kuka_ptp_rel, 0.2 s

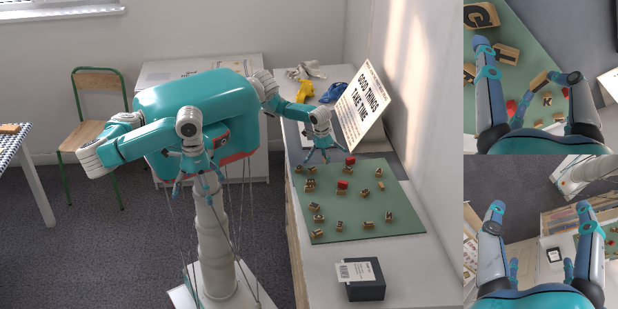R joints 99 53 -60 91 -72 110 154, 446 -184 439, -1 0 -100, 0 100 0, 126, tips 0 -73 123, 72 0 123, 0 72 123, -72 0 123. L joints -39 28 31 139 -142 104 153, 121 505 68, 5 14 -99, -95 31 0, 35, tips 0 23 123, 89 0 114, 0 -25 124, -90 0 114. Torso joints 546. Base. Camera 1445 -520 1288, -74 33 -58, 46 89 -8

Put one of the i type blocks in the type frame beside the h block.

R: PTP_REL {A1 0.01, A2 0.05, A3 0.03, A4 0.12, A5 0.04, A6 0.00, A7 0.08}
L: PTP_REL {A1 -2.08, A2 1.30, A3 2.36, A4 0.53, A5 2.94, A6 -0.35, A7 -3.32}
L: GRIP(20.3)
